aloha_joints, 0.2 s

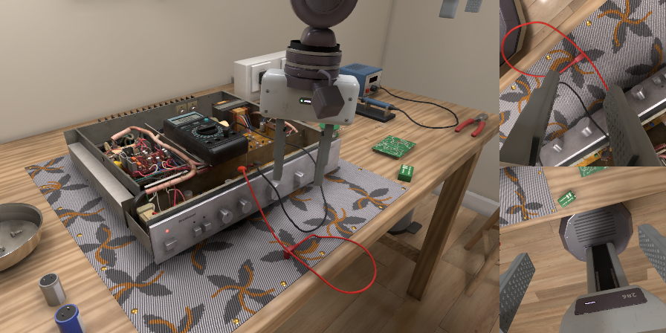R joints 152 4 -103 90 -84 62 173, 378 7 331, 0 0 -100, 0 -100 0, 104. L joints -16 137 14 118 -66 32 84, 385 414 146, -3 10 -99, 80 60 4, 43. Torso joints 568. Camera 137 730 400, 63 -58 -51, -67 -74 0
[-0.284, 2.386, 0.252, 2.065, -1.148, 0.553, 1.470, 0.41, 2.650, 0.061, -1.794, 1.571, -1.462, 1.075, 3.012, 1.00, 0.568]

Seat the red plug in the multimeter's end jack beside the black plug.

[-0.336, 2.370, 0.277, 2.110, -1.129, 0.483, 1.357, 0.30, 2.650, 0.063, -1.793, 1.573, -1.462, 1.074, 3.014, 1.00, 0.568]
